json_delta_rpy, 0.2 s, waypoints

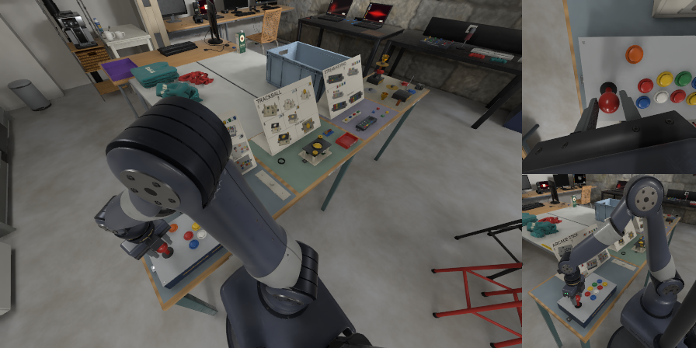R 342 283 108, 0 -1 -100, 44 -90 1, 40. Camera 7 115 711, 55 -33 -76, -51 -86 0

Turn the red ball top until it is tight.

{"arm": {"position": {"x": 0.1, "y": -0.7, "z": 0.7}, "rotation": {"roll": 0.2, "pitch": -0.2, "yaw": -0.1}, "grip": 0.32}}
